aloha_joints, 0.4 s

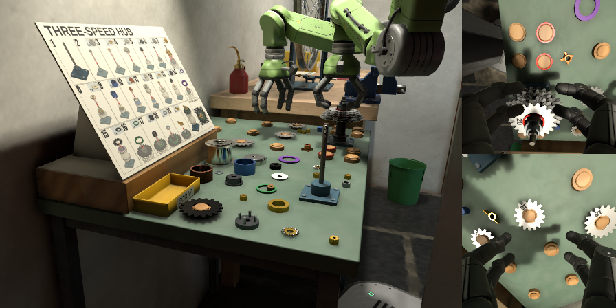R joints -37 9 28 67 131 132 86, 450 77 891, -1 -1 -100, 14 99 -1, 82, tips 18 -49 146, 18 49 146, -18 49 147, -18 -49 147. L joints -40 -41 35 118 121 146 3, 239 64 913, 0 -1 -100, 93 37 0, 42, tips 18 29 130, 18 -29 130, -18 -29 131, -18 29 131. Torso joints 795. Base. Camera -244 1046 1111, 64 -71 -30, -74 -67 1
[-0.700, -0.709, 0.614, 2.052, 2.119, 2.555, 0.057, 0.33, 0.018, 0.029, 0.130, 0.018, -0.029, 0.130, -0.018, -0.029, 0.131, -0.018, 0.029, 0.131, -0.641, 0.163, 0.483, 1.175, 2.287, 2.313, 1.503, 0.65, 0.018, -0.049, 0.146, 0.018, 0.049, 0.146, -0.018, 0.049, 0.147, -0.018, -0.049, 0.147, 0.795, 0.000, 0.000, 0.000]

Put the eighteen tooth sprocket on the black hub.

[-0.418, -0.791, 0.374, 2.161, 2.384, 2.171, 0.044, 0.34, 0.018, 0.030, 0.131, 0.018, -0.029, 0.130, -0.018, -0.030, 0.130, -0.018, 0.030, 0.131, -0.781, 0.470, 0.248, 0.943, 2.458, 2.042, 1.809, 0.65, 0.018, -0.049, 0.146, 0.018, 0.050, 0.146, -0.018, 0.049, 0.147, -0.018, -0.049, 0.147, 0.795, 0.000, 0.000, 0.000]
